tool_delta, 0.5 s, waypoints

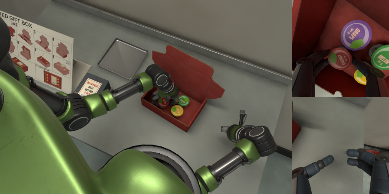R 360 1025 374, 35 82 45, 93 -29 -21, 28, tips 0 -23 129, 12 22 130, -12 22 130. L 57 1114 537, -15 99 2, 98 16 -14, 41, tips 0 30 145, 12 -30 146, -12 -27 146. Base. Camera 1147, -2 89 45, 100 2 0

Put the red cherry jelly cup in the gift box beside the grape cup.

R500500500500500500499t500500499i500500500m500500500 L500500503500500500505t500502500i500496500m500497500
